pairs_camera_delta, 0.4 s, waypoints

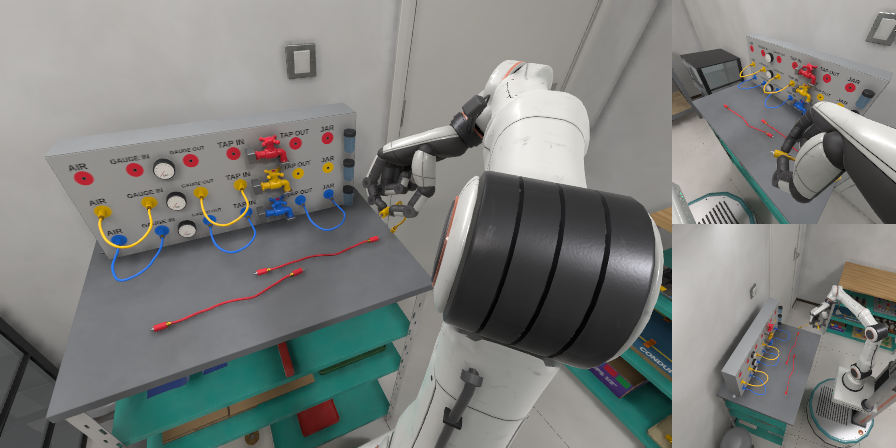R 99 -18 616, -29 93 24, -73 -38 57, 0, tips 25 52 154, 26 79 157, 9 64 89, -14 61 79, -31 59 72. Base. Head -23 38. Camera 586, 0 -78 -62

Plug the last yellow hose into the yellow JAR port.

position x=-15 y=-47 z=-24 rotation rx=+1.0 ry=+21.4 rz=+11.2 grip=+1 thumb thumb_x=+1 thumb_y=+12 thumb_z=-6 index index_x=+2 index_y=-12 index_z=-6 middle middle_x=+0 middle_y=+0 middle_z=+0 ring ring_x=+0 ring_y=+0 ring_z=+0 little little_x=+1 little_y=-1 little_z=+1 | base forward=+0 left=+0 turn_left=+0.0 | head pan=+0.6 tilt=+0.1
